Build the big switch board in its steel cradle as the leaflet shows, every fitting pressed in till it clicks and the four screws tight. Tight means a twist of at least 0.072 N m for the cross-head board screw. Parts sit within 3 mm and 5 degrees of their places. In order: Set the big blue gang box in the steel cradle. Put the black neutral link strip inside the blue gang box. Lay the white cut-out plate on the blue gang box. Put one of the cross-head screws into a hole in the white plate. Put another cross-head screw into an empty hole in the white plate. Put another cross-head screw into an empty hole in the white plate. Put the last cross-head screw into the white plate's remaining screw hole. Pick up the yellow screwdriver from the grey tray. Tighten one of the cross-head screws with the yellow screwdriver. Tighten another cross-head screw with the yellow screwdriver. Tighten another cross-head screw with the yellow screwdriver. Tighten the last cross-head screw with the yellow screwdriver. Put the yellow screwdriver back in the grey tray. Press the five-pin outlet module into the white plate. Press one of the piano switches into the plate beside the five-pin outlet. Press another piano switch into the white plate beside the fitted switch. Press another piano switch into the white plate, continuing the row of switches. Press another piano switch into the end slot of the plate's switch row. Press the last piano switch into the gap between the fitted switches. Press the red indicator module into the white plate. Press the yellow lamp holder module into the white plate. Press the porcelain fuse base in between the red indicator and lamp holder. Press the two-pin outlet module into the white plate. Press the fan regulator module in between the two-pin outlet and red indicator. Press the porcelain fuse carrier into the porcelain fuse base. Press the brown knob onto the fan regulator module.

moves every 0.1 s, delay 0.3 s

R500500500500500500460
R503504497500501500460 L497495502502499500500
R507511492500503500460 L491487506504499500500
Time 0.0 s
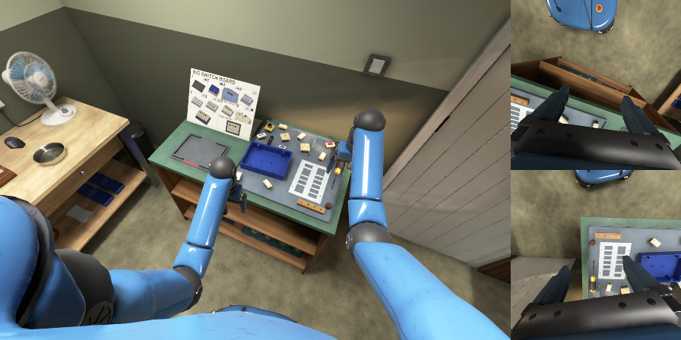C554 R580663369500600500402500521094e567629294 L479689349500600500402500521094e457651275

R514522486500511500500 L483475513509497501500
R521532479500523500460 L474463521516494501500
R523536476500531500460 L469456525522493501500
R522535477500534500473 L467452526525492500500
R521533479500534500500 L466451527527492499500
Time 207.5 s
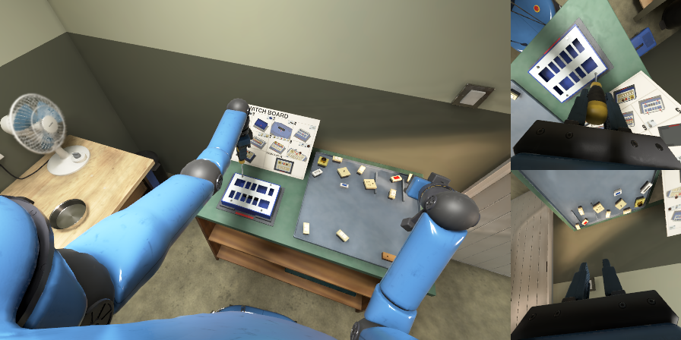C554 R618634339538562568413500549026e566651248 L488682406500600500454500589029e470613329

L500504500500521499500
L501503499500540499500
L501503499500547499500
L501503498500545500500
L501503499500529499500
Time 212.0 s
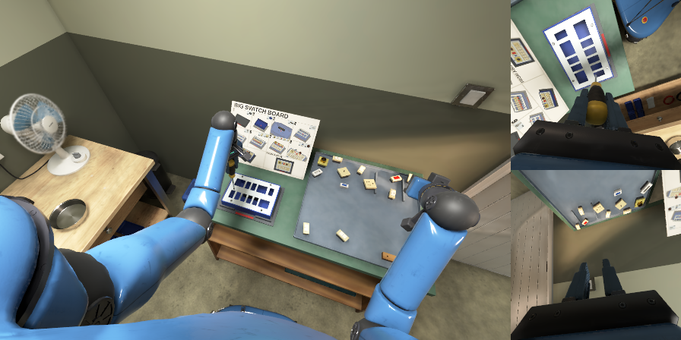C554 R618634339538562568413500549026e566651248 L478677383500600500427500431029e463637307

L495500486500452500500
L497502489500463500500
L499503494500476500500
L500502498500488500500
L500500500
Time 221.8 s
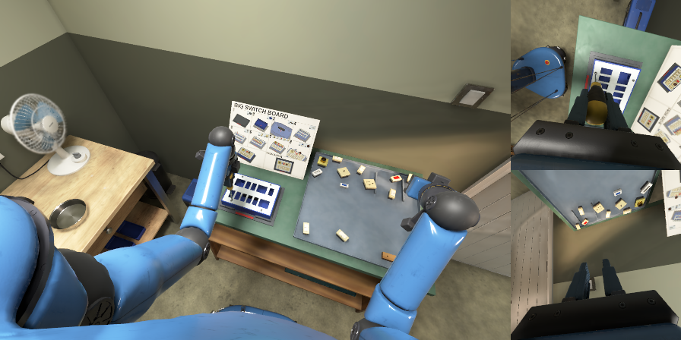C553 R618634340538562568413500549026e566651248 L477682373500600501541499591029e461643297

L498503499500550500500
L498503499500532500500
L499503500
hold
hold
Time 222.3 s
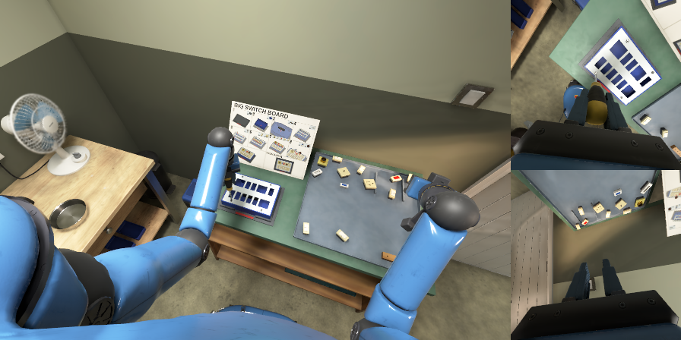C553 R618634340538562568413500549026e566651248 L476682372500600500599500516029e460643296

L500498500500496500500
L500494500500489500500
L501494501500471500500
L502497501500453500500
L503498501500445500500
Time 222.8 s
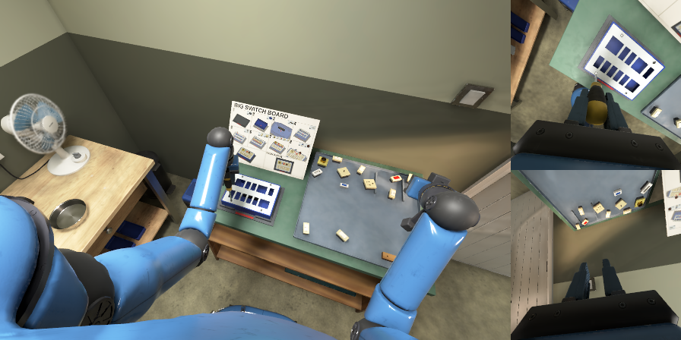C553 R618634339538562568413500549026e566651248 L476682372500600500600500509029e460643296

L502499501500444500500
L501499502500443500500
L501500503500443500500
L500500503500444500500
L499499502500444500500
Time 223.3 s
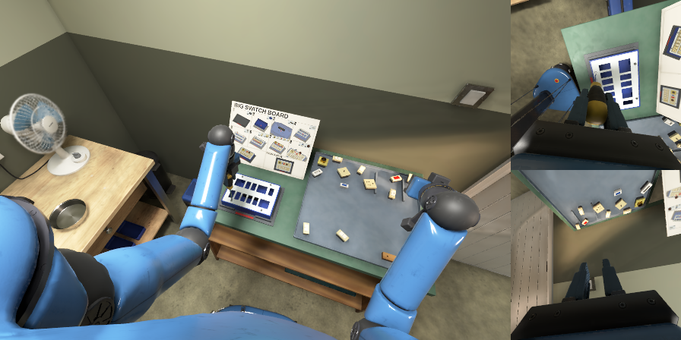C553 R618634339538562568413500549026e566651248 L477681372500600500559500581029e461643297

L499499502500443500500
L499499501500444500500
L498499501500444500500
L497499501500443500500
L497500501500443500500
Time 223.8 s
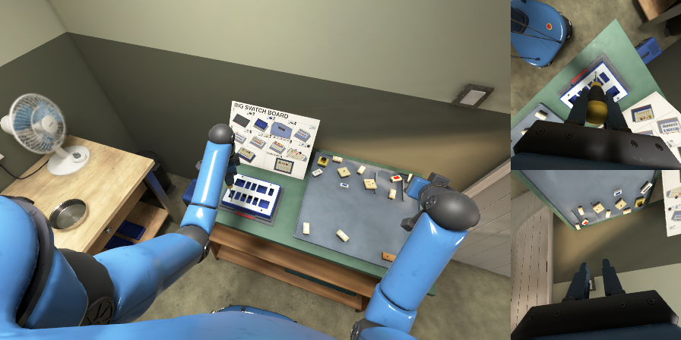C554 R618634339538562568413500549026e566651248 L477681374500600500456500590029e461642298

L497500500500444500500
L498499499500444499500
L498499499500443499500
L498499498500443500500
L498499498500444500500
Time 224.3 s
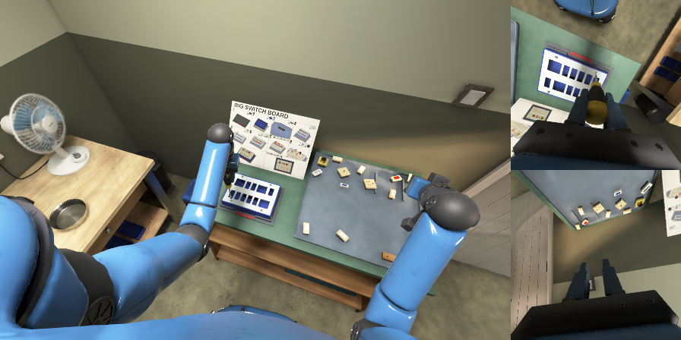C554 R618634339538562568413500549026e566651248 L476681374500600500400500503029e461642298

L499500498500444500500
L499500497500444500500
L499499497500444500500
L500500497500447500500
L500503498500467500500
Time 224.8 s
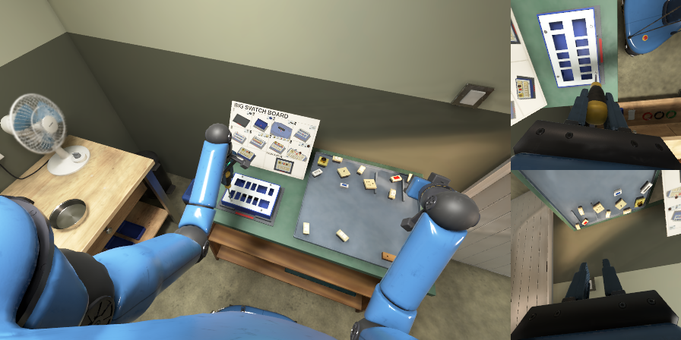C554 R618634339538562568413500549026e566651248 L475680374500600500451500413029e460642298

L500505499500489500500
L500505500
L500504500500504500500
L500502501500522500500
L500503502500542500500
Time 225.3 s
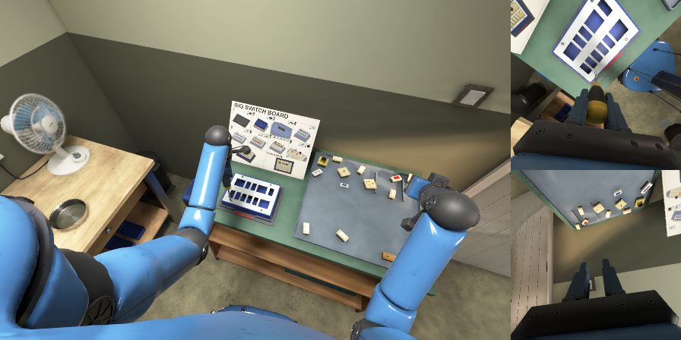C554 R618634339538562568413500549026e566651248 L475682372500600500521500402029e460643296

L500503502500551500500
L500503502500553500500
L501503502500554500500
L501503502500554500500
L502503502500554500500
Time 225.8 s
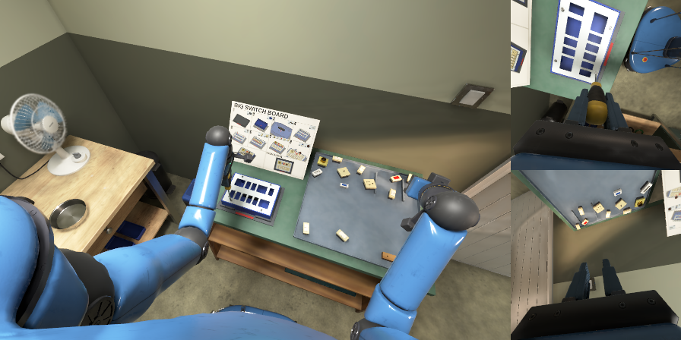C553 R618634340538562568413500549026e566651248 L475682374500600500469500405029e460643298

L502503501500554500500
L502503501500553500500
L502503501500553500500
L502503500500554500500
L502503499500554500500
